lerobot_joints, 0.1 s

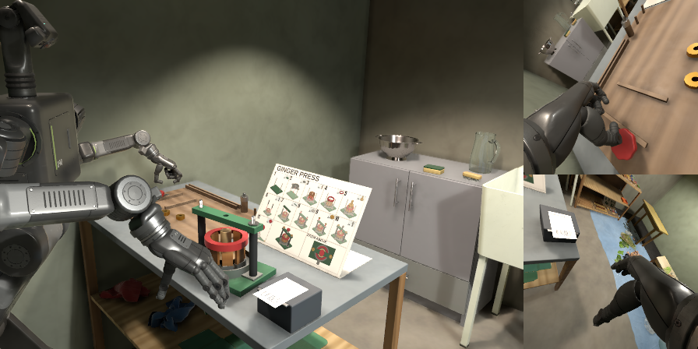R joints 66 89 -76 122 -126 56 -125, 399 -403 991, 0 0 -100, 99 -17 0, 96, tips 15 -12 123, 21 106 124, 4 106 125, -13 107 122, -28 104 102. L joints -30 49 48 85 75 -65 -36, 266 647 881, 0 0 -100, -100 -3 0, 25, tips 16 -19 107, 16 -75 108, 6 -44 74, -9 -40 66, -21 -39 60. Torso joints 359. Base. Camera 435 -1117 1434, 13 95 -28, 99 -13 1
{"right_j1.pos": 65.7, "right_j2.pos": 89.1, "right_j3.pos": -76.1, "right_j4.pos": 122.4, "right_j5.pos": -125.8, "right_j6.pos": 56.4, "right_j7.pos": -125.2, "right_grip.pos": 100, "right_thumb_x.pos": 15.0, "right_thumb_y.pos": -12.0, "right_thumb_z.pos": 123.1, "right_index_x.pos": 21.1, "right_index_y.pos": 105.7, "right_index_z.pos": 124.2, "right_middle_x.pos": 4.0, "right_middle_y.pos": 106.3, "right_middle_z.pos": 125.3, "right_ring_x.pos": -12.5, "right_ring_y.pos": 106.7, "right_ring_z.pos": 121.6, "right_little_x.pos": -28.1, "right_little_y.pos": 104.4, "right_little_z.pos": 102.2, "left_j1.pos": -30.0, "left_j2.pos": 48.8, "left_j3.pos": 48.3, "left_j4.pos": 85.4, "left_j5.pos": 75.3, "left_j6.pos": -64.8, "left_j7.pos": -35.6, "left_grip.pos": 26, "left_thumb_x.pos": 16.5, "left_thumb_y.pos": -19.3, "left_thumb_z.pos": 106.7, "left_index_x.pos": 16.5, "left_index_y.pos": -74.5, "left_index_z.pos": 107.9, "left_middle_x.pos": 6.3, "left_middle_y.pos": -43.9, "left_middle_z.pos": 74.0, "left_ring_x.pos": -9.5, "left_ring_y.pos": -40.1, "left_ring_z.pos": 65.6, "left_little_x.pos": -21.3, "left_little_y.pos": -38.9, "left_little_z.pos": 59.7, "t1.pos": 359.3, "forward.pos": 0.0, "left.pos": 0.0, "turn_left.pos": 0.0}

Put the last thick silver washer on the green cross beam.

{"right_j1.pos": 65.7, "right_j2.pos": 89.0, "right_j3.pos": -76.1, "right_j4.pos": 122.4, "right_j5.pos": -125.9, "right_j6.pos": 56.4, "right_j7.pos": -125.2, "right_grip.pos": 100, "right_thumb_x.pos": 14.9, "right_thumb_y.pos": -12.0, "right_thumb_z.pos": 123.1, "right_index_x.pos": 21.1, "right_index_y.pos": 105.6, "right_index_z.pos": 124.3, "right_middle_x.pos": 3.9, "right_middle_y.pos": 106.3, "right_middle_z.pos": 125.3, "right_ring_x.pos": -12.6, "right_ring_y.pos": 106.7, "right_ring_z.pos": 121.6, "right_little_x.pos": -28.2, "right_little_y.pos": 104.3, "right_little_z.pos": 102.2, "left_j1.pos": -26.3, "left_j2.pos": 50.4, "left_j3.pos": 47.0, "left_j4.pos": 73.1, "left_j5.pos": 77.4, "left_j6.pos": -62.8, "left_j7.pos": -43.4, "left_grip.pos": 27, "left_thumb_x.pos": 16.3, "left_thumb_y.pos": -18.7, "left_thumb_z.pos": 106.9, "left_index_x.pos": 16.3, "left_index_y.pos": -73.9, "left_index_z.pos": 107.5, "left_middle_x.pos": 6.3, "left_middle_y.pos": -43.9, "left_middle_z.pos": 74.1, "left_ring_x.pos": -9.5, "left_ring_y.pos": -40.1, "left_ring_z.pos": 65.7, "left_little_x.pos": -21.0, "left_little_y.pos": -38.8, "left_little_z.pos": 59.3, "t1.pos": 359.3, "forward.pos": 0.0, "left.pos": -0.1, "turn_left.pos": 0.0}
